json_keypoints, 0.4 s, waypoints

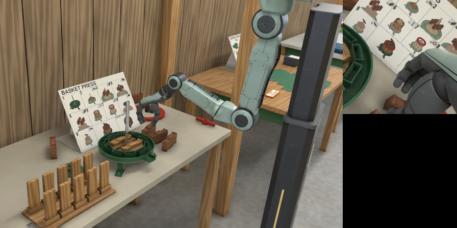R 567 22 117, 0 2 -100, 100 -2 0, 42, tips 20 26 149, 31 87 150, 8 87 150, -14 48 80. Base. Camera -247 1508 930, 39 -83 -41, -89 -45 8
{"arm": {"points": [567.0, 19.9, 237.4, 535.9, 22.8, 117.5, 597.7, 21.8, 117.4], "thumb": [19.7, 25.7, 148.7], "index": [30.9, 86.7, 150.2], "middle": [8.3, 86.5, 150.0], "ring": [-13.5, 48.4, 80.0]}, "base": [0.0, 0.0, 0.000]}

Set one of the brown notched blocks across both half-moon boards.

{"arm": {"points": [601.5, -83.8, 211.5, 570.2, -85.9, 91.6, 632.0, -81.8, 91.4], "thumb": [19.6, 26.6, 148.7], "index": [30.8, 86.5, 150.1], "ring": [-13.5, 48.4, 80.1]}}
